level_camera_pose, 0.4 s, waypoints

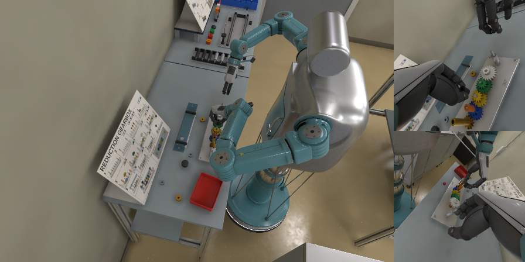R 220 1041 983, 0 100 0, -40 0 -92, 34, tips 15 22 124, 21 72 126, 4 71 125. L 156 1053 783, 0 100 1, 78 1 -62, 8, tips 15 -33 124, 21 -59 126, 4 -53 125. Base. Camera 1180, 4 82 56, 100 -5 0
R555760496500600500460500408034t500500500i500500500m500500500 L539763446500600501578501438008t500500500i500500500m500500500 B500500500

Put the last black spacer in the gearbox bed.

L539771446498600502578503438000t502492497i499508497
